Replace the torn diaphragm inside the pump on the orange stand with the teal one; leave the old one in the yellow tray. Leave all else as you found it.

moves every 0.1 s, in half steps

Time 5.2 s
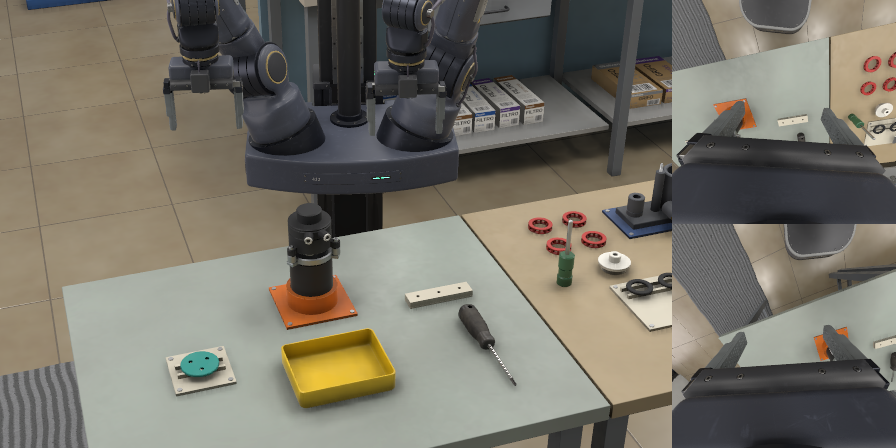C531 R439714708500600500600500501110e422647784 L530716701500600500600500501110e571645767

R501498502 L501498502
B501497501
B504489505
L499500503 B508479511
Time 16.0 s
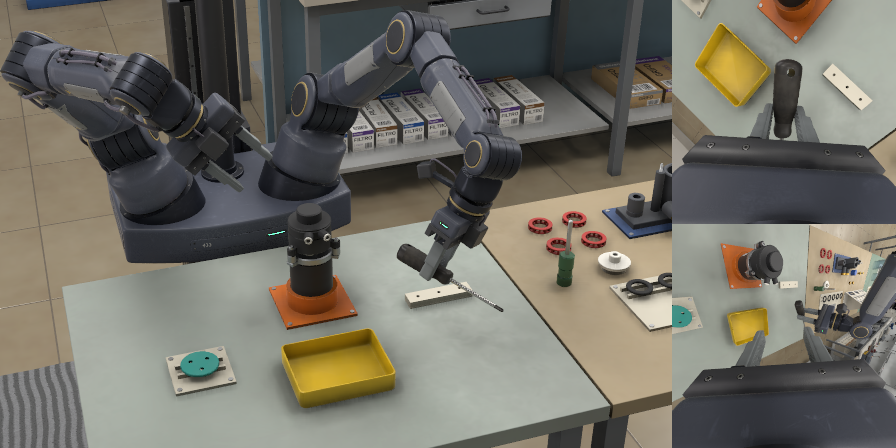C531 R467692622562575524569434528055e379664665 L535743628460592501554522581031e534670700

L434454506508470521500
L431452505509470522500
L432454507509470522500
L434454506508470521500
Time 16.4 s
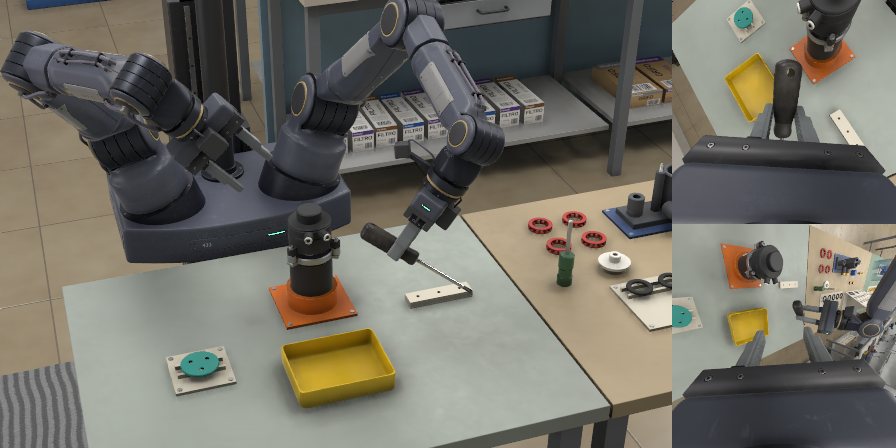C531 R467692622562575524569434528055e379664665 L522735629448585497533523591031e532665705

L436454505508470521500
L435454503508470521500
L433452504508468521500
L433452504508470521500
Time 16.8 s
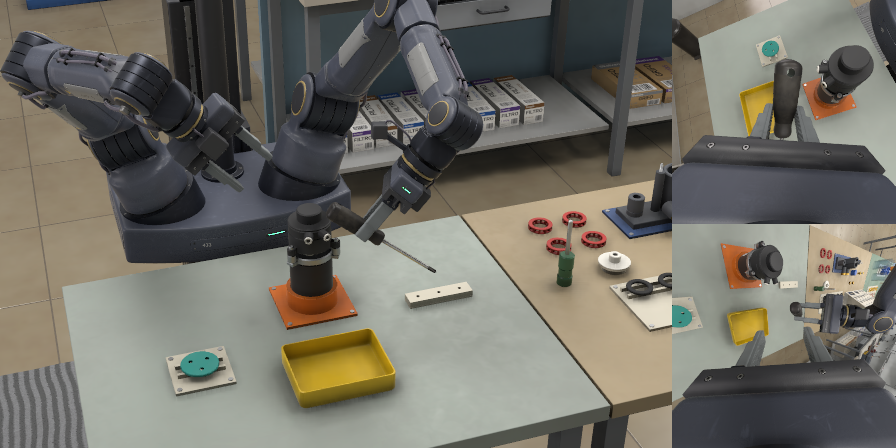C531 R467692622562575524569434528055e379664665 L507725630437577489508520598031e530659711

L435452503509470522500
L435454503510470520500
L437454504510470520500
L436456502508470521500
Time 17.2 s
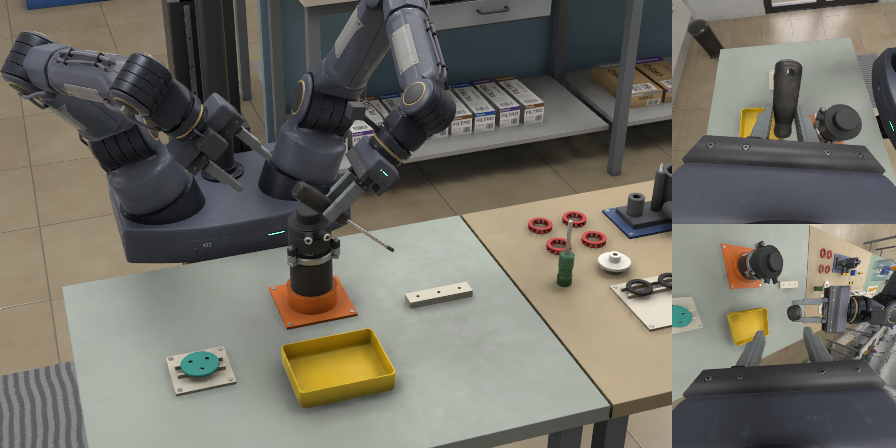C531 R467692622562575524569433528055e379664665 L492714630429567477479511597031e526653718

L440468496508474521500
L445482492510480520500
L457494490509484518500
L469500491506490513500
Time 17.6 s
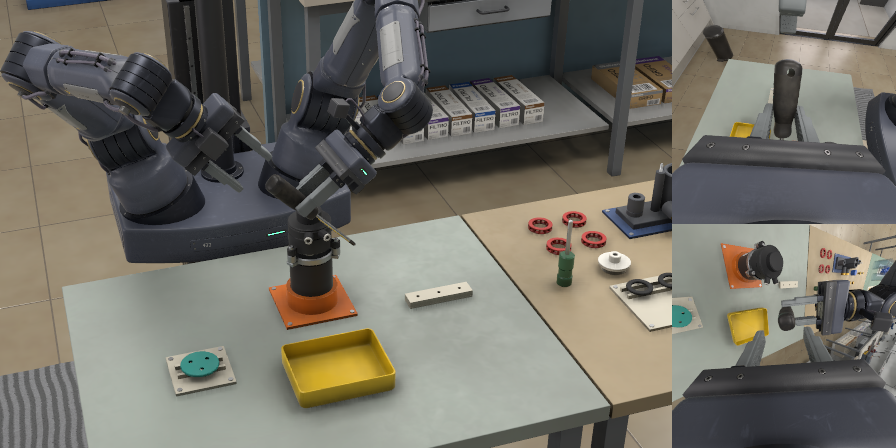C531 R467692622562575524569433528055e379664665 L482711628425559471465502594031e525651720

L485500496
hold
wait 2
L501498502500498500500
R505506506
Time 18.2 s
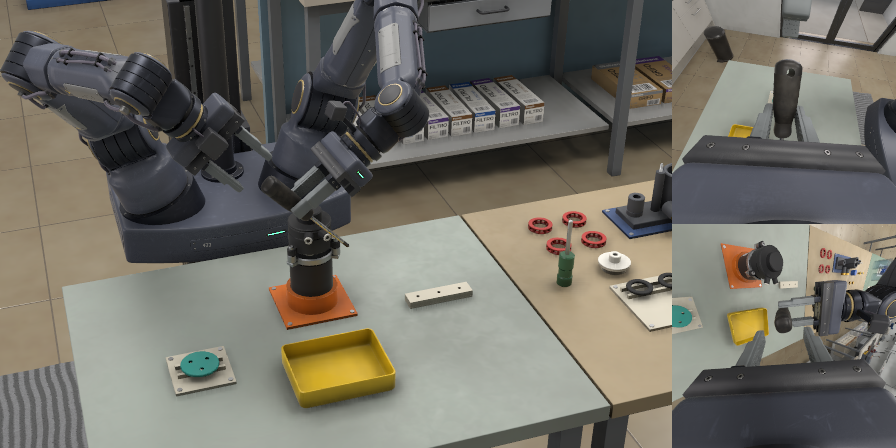C531 R467692622562575524569433528055e379664665 L480711627424558470463500593031e524652719

R516520510 L499498503
R527532514
R535542516
R540548518
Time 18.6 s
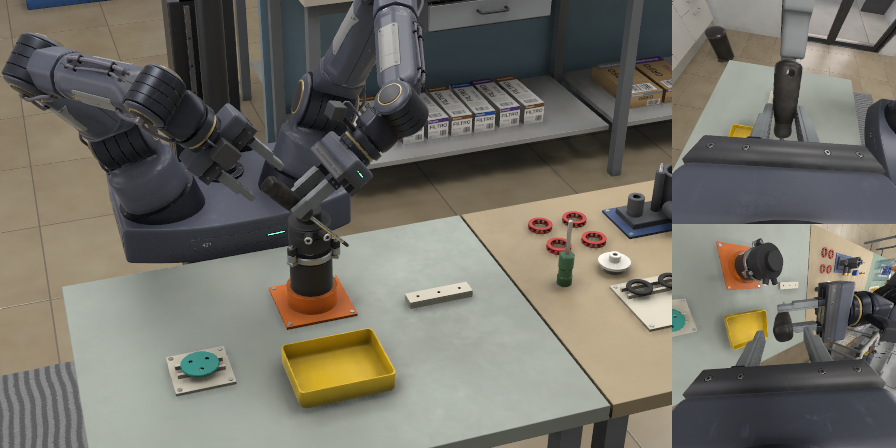C531 R471697624562575524569433528055e380664664 L480711627424558470463500593031e524651719

R540546518
R536540518
R531538518
R524530513
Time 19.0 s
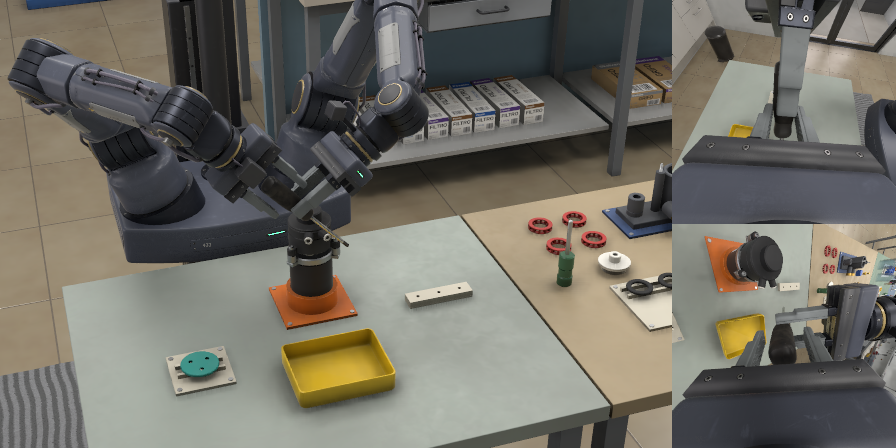C531 R480708628562575524569434528055e382666662 L480711627424558470463500593031e524651719

R515518508
R507508505
hold
hold
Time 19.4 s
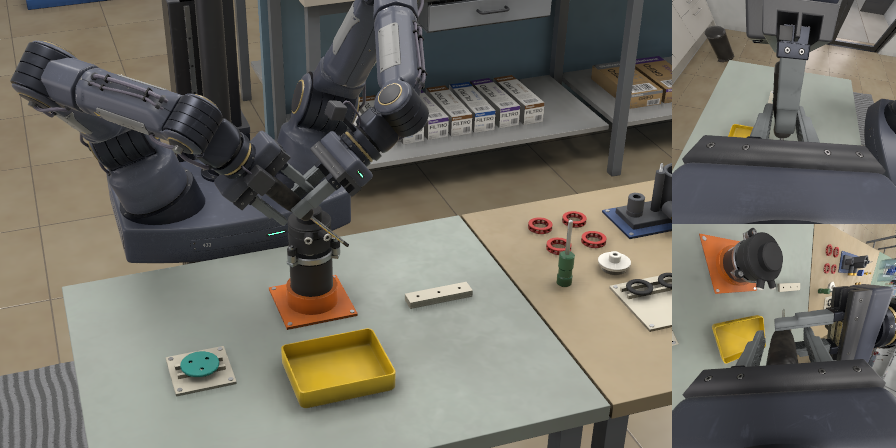C531 R483711629562575524569434528055e383666661 L480711627424558470463500593031e524651719

R498498501500500500464
hold
hold
hold
hold
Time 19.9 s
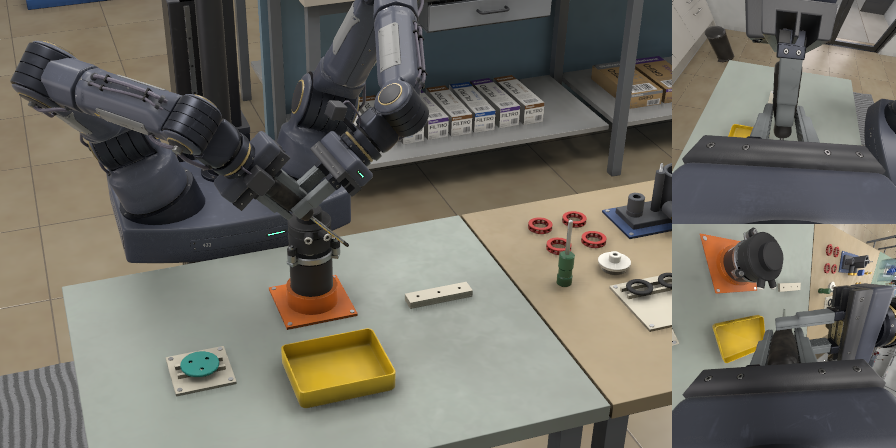C531 R482711628562575524570434527029e383666661 L480711627424558470463500593031e524651719

hold
hold
hold
L499500503500500500530
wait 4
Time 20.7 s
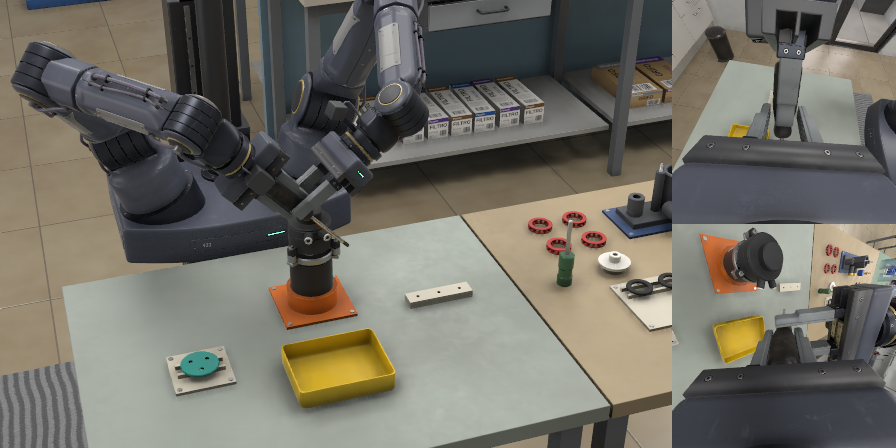C531 R483711629562575524570434527029e383666661 L480711627424558470463500593045e524651719

R499498503
hold
hold
L506492504
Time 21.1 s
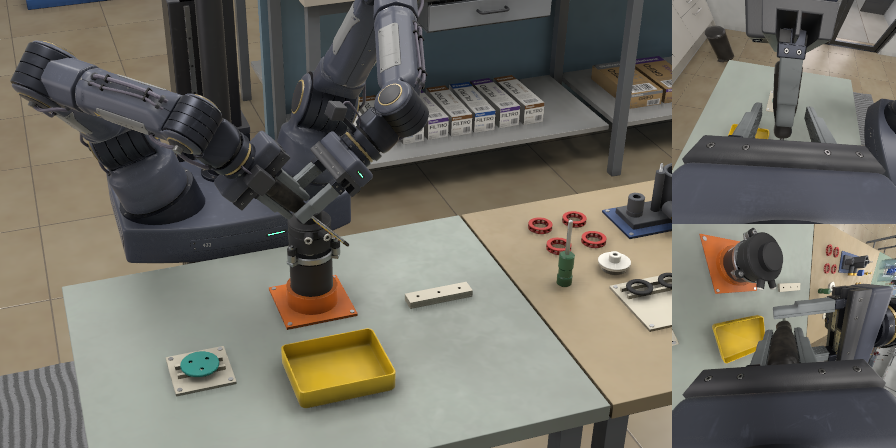C531 R483711629562575524570434527029e383666661 L480711627424558470463500593061e524652719

L520482510
L540472518499502498500
L558466527499504498500
R503496505499502503500 L573474535501510493500
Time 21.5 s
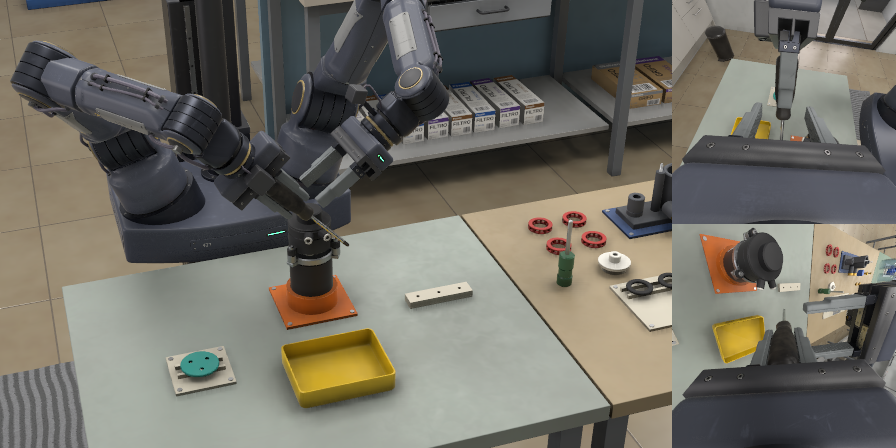C531 R483711629562575524570434527029e383666661 L490705631424559471465500594061e526651723

R506492513499506507500 L583494542502518486500
R512486521498510514500 L589510545502522481500
R518480527497514521500 L594520550503526479500
R523474533497518526500 L594522552505528478500
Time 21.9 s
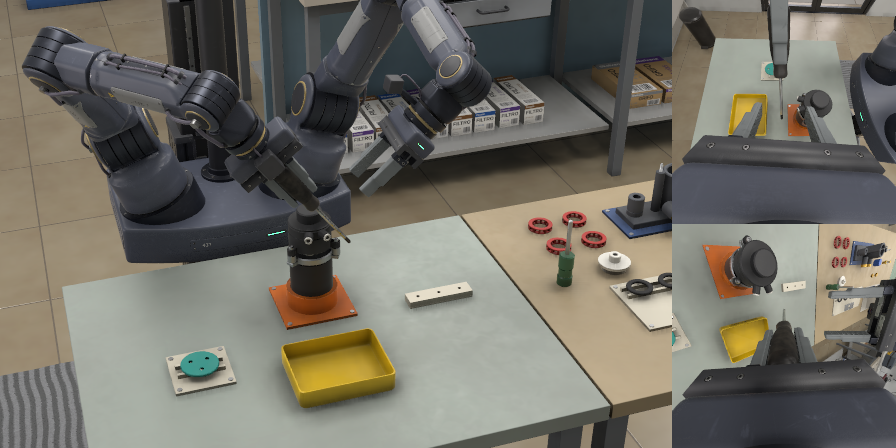C531 R486708633553583518580444522029e388662665 L510708641430569485482502598061e529652724

R523474538496520529500 L594522550505528478500
R523474538496520529500 L589520545504526480500
R523472538496520529500 L581518543504524480500
R523472538496520529500 L569516535503520483500
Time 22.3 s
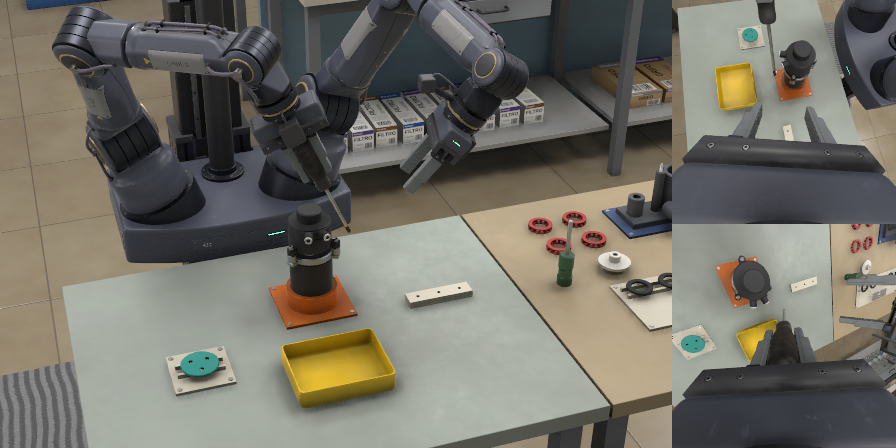C531 R491702641536593509592463510029e399656671 L529712650439579499500501600061e532654722

R523472538496520529500 L546510526503514487500
R521472539496520529500 L526506516488528493500
R521472539496520529500 L510502506463558498500
R521474539496518529500 L501500502447578501500
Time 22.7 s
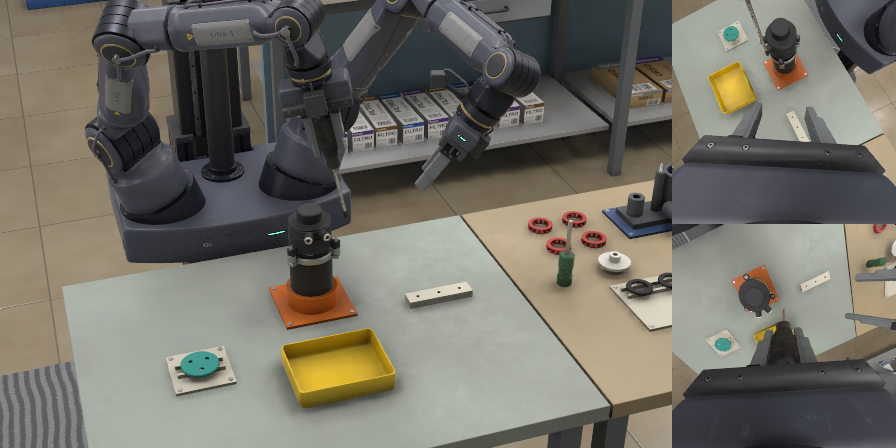C531 R497696649516599502599484496029e414655676 L534714653443582504531518593061e534656722

R521476539496518529500 L496498502441586502500
R515486531498516523500 L496498502439586503500
R506504522498510514500 L496498502440586505500
R499522512499506507500 L496498500442584504500
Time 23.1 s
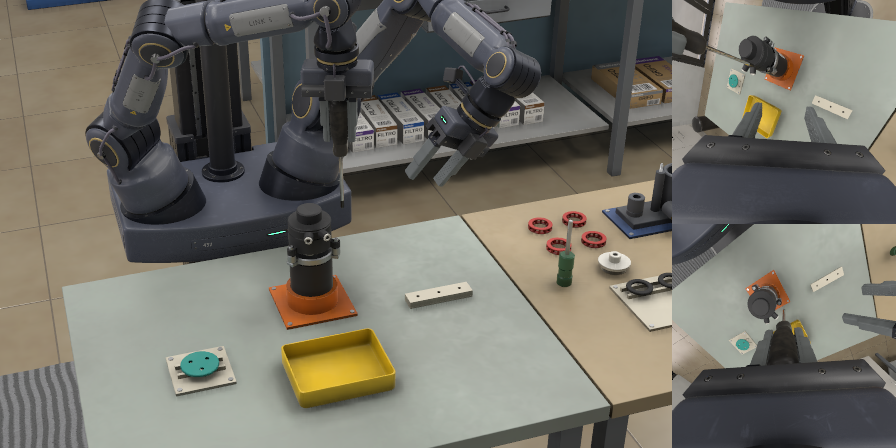C531 R500695654501600500599499487029e427657680 L534714653443582504572548550061e537657723

R495538507 L496498500439586503500
R494542505501500502500e487502486 L496498502441584502500
R493540504e487504486 L496498502439588503500
R495528503 L496498502439588503500
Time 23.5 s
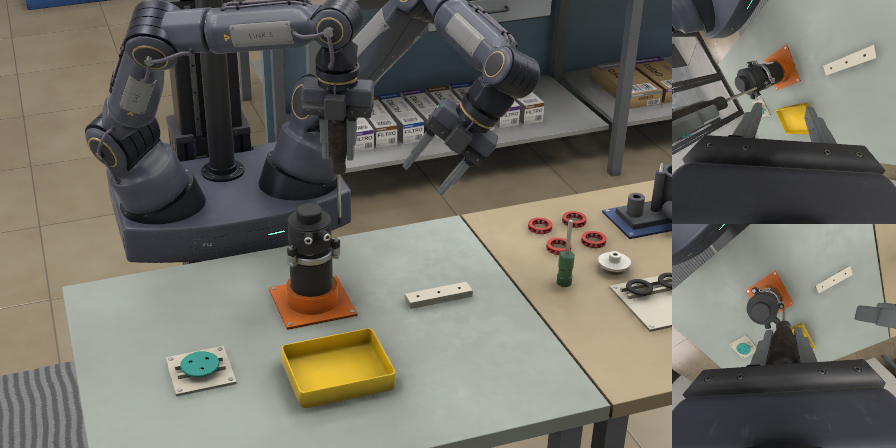C531 R499704655499600500599501486029e425657678 L534714653443582504576555465061e540658724

R496512502 L499498503439586503500
L497498504439586503500
R496498502 L496500502439588503500
L496500502439586503500
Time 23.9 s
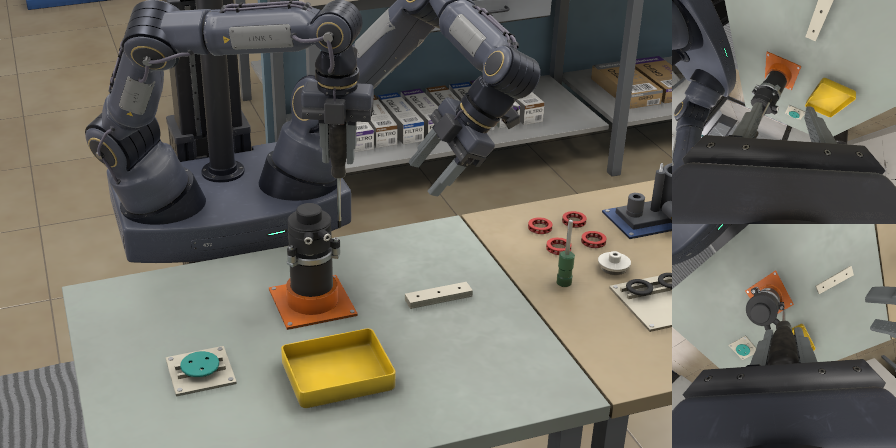C531 R499705655499600500599501486029e425657678 L534714653443582503531526409061e543660726

L498498501441586502500
L496498502454566502500
L496498502477534503500
L496498502494508501500
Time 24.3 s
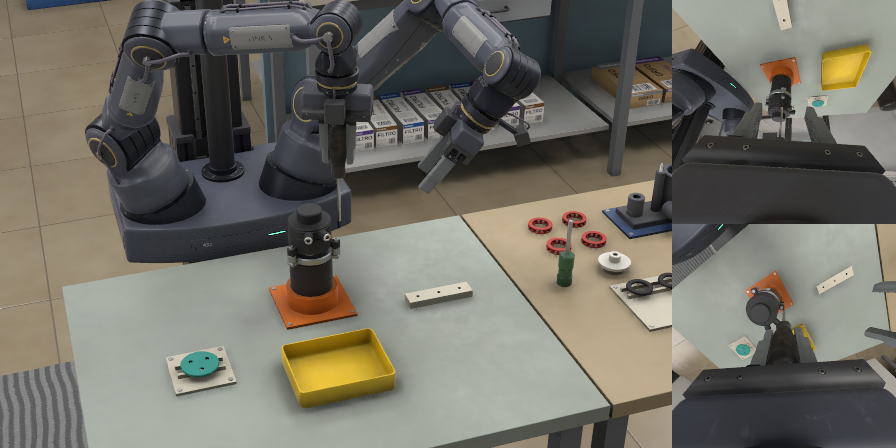C531 R499705655499600500599501486029e425657678 L534714653443582504494500400061e546662727

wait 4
R496498502
hold
hold
R490506503499500498500
R484516503
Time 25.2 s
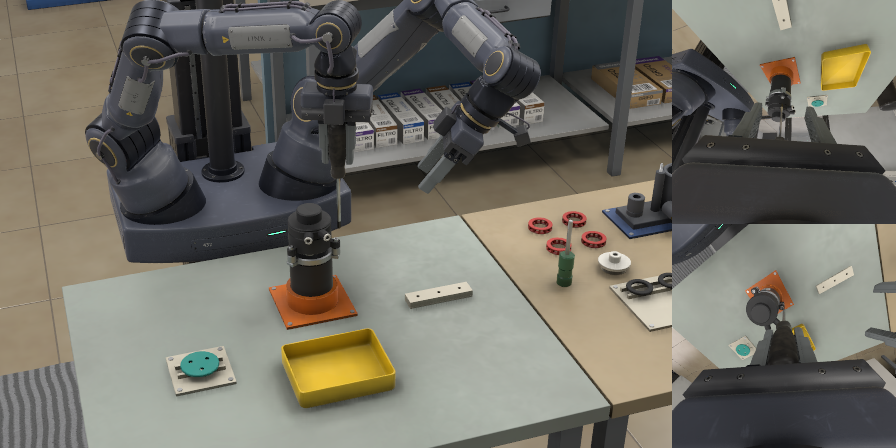C531 R499706655500600500599500486029e424657678 L534714653443582503494500400061e546662727

R486520503
R495520503
R498516501
R498510501
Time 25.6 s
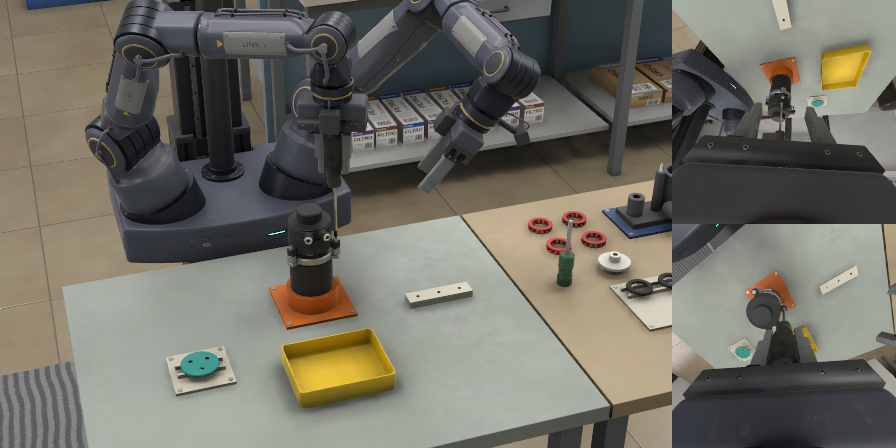C531 R497710655500600500599500486029e422656677 L534714653443582503494500400061e546662727

R496504502
hold
hold
R496504502 L498498501
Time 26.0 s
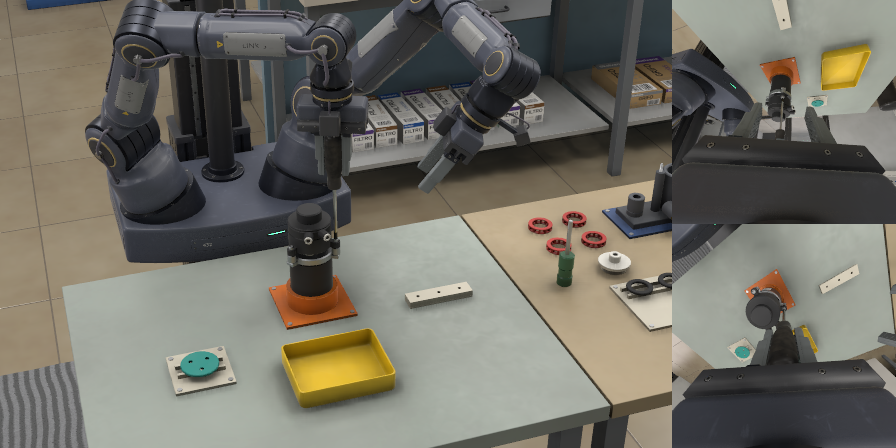C531 R497711655500600499599500486029e422656677 L534714653443582503494500400061e546662727

R496506502500492500500
R496506502500456500500
R498506501500416500500
R498506501501394502500
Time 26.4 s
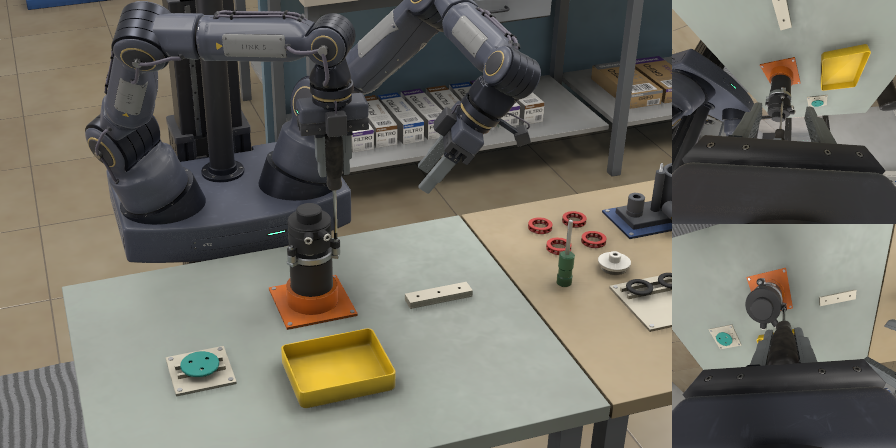C531 R497711655500600499596500527029e421657676 L534714653443582503494500400061e546662726

R498504501500390500500e498520472
R496504502502388499500
R496504502502390499500
R496504502500390500500
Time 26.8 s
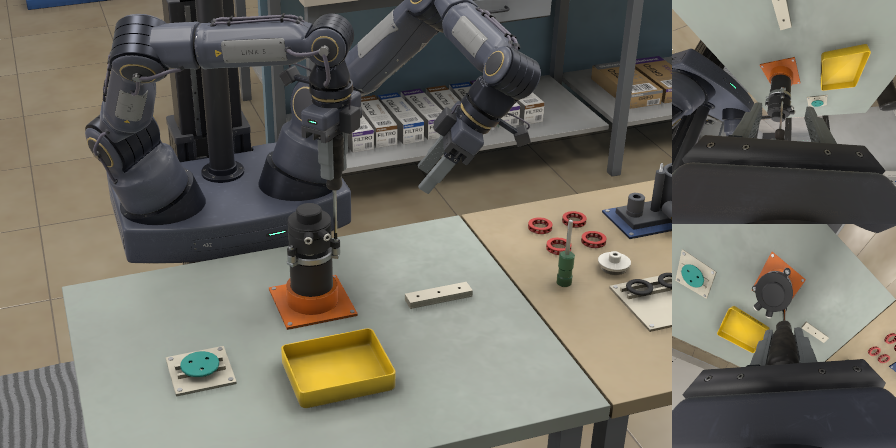C531 R497711655501600499547500589029e420660671 L534714653443582503494500400061e546662726

R499504503500392500500
R498504501501390502500e502522472
R498504501503390501500 Le506504499
R496504502502390499500
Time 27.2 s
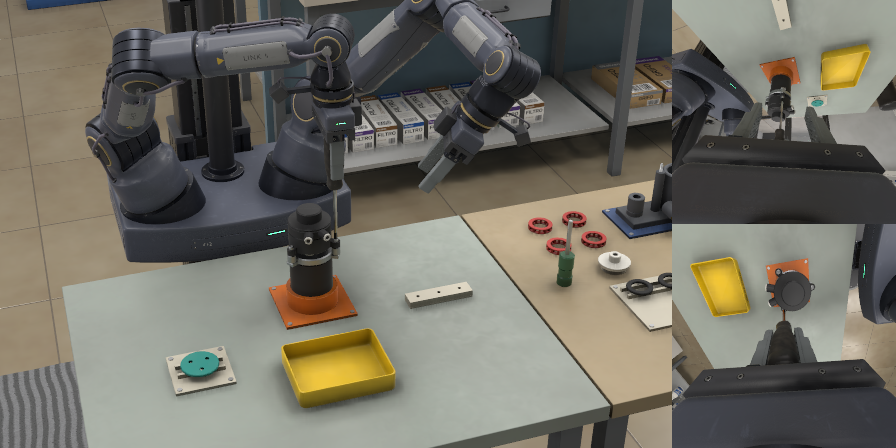C531 R497711655500600500468500595029e420664667 L534714653443582503494500400061e546662727

R497504504502392499500
R497504504500388500500
R496504502503390501500
R496504502503390501500e505526478
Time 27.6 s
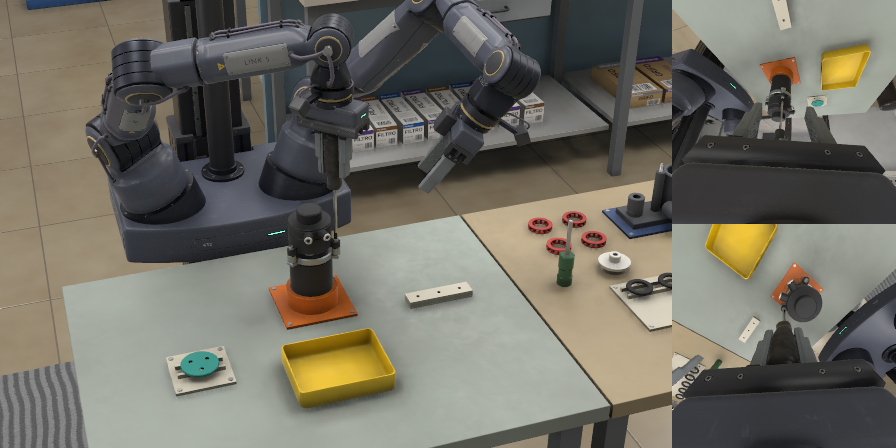C531 R497711655500600500409500542029e420667664 L534714653443582503494500400061e547662727

R496504502503398501500
R496504502502438499500
R496504502502476499500
hold
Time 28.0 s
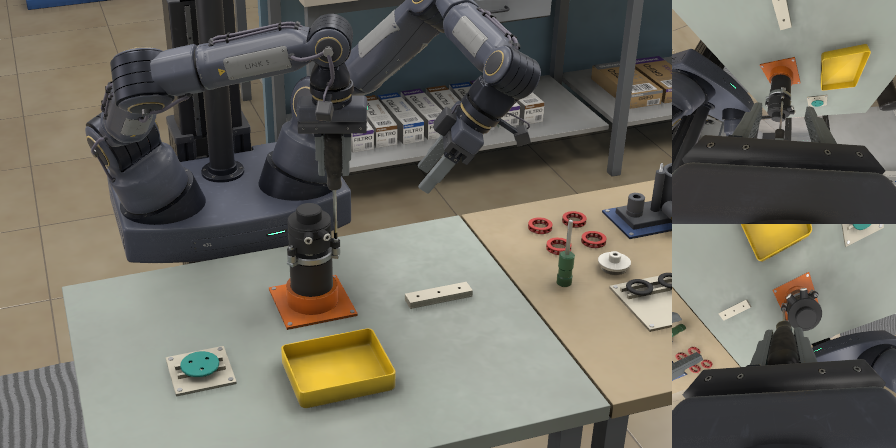C531 R497711655500600500400500505029e421669661 L534714653443582503494500400061e547662727

hold
R496496502
R496488502500508500500
R496488502500544500500
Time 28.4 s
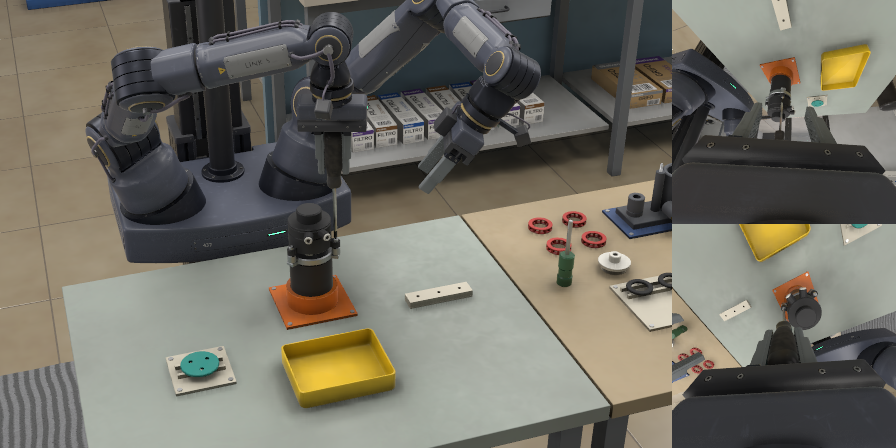C531 R497710655500600500401500511029e421669662 L534714653443582503494500400061e547663727

R499494503500584500500
R498496501500604500500e501488511
R496496502500606500500
R496498502500608500500
